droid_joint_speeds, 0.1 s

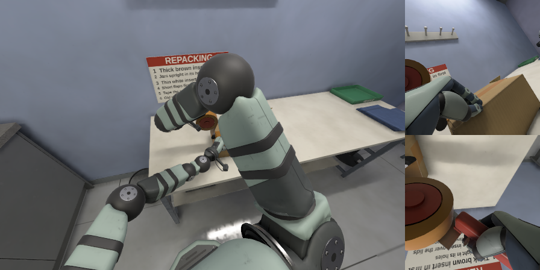R joints 139 -6 20 99 48 13 -101, 622 -249 268, 56 -83 -1, 54 37 -76, 0, tips 15 36 101, 17 44 104, 4 25 88, -7 20 79. L joints 77 -23 60 57 -20 17 -62, 444 -376 115, 7 -76 -64, -56 50 -66, 0, tips 12 -33 104, 17 -40 105, 3 -45 105, -11 -49 102. Torso joints 712. Base. Head -30 46. Camera 123 -39 647, 60 -34 -72, -49 -87 0

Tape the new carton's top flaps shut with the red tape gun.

[-0.10, -0.18, -0.04, -0.14, 0.11, -0.14, -0.13, 1.00, 0.000, 0.000, 0.000, 0.000, 0.000, 0.000, 0.000, 0.000, 0.000, 0.000, 0.000, 0.000, 0.00, 0.00, 0.00, 0.01, 0.00, 0.00, 0.00, 1.00, 0.000, 0.000, 0.000, 0.000, 0.000, 0.000, 0.000, 0.000, 0.000, 0.000, 0.000, 0.000, 0.000, 0.000, 0.000, 0.00, 0.00, 0.00]
